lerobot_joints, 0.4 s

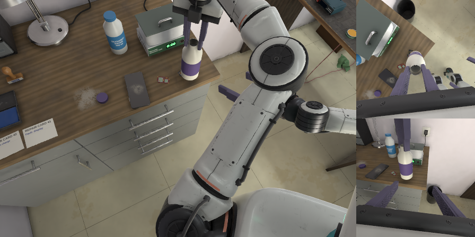R joints 100 8 -106 103 -143 39 -97, 490 200 142, 50 68 -53, 77 -64 -9, 104. L joints 118 -16 113 66 59 89 136, 548 368 196, -1 0 -100, 0 -100 0, 34. Torso joints 391. Camera 50 269 765, 38 10 -92, 32 -95 3
{"right_j1.pos": 99.7, "right_j2.pos": 8.0, "right_j3.pos": -106.3, "right_j4.pos": 103.5, "right_j5.pos": -143.1, "right_j6.pos": 38.8, "right_j7.pos": -97.4, "right_grip.pos": 81, "left_j1.pos": 118.2, "left_j2.pos": -16.1, "left_j3.pos": 113.4, "left_j4.pos": 65.9, "left_j5.pos": 59.3, "left_j6.pos": 88.8, "left_j7.pos": 136.3, "left_grip.pos": 26, "t1.pos": 391.3}

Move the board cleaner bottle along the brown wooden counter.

{"right_j1.pos": 85.1, "right_j2.pos": 8.9, "right_j3.pos": -102.9, "right_j4.pos": 93.9, "right_j5.pos": -163.4, "right_j6.pos": 27.3, "right_j7.pos": -102.9, "right_grip.pos": 81, "left_j1.pos": 114.8, "left_j2.pos": -17.7, "left_j3.pos": 114.4, "left_j4.pos": 59.1, "left_j5.pos": 61.7, "left_j6.pos": 89.2, "left_j7.pos": 143.9, "left_grip.pos": 19, "t1.pos": 391.5}
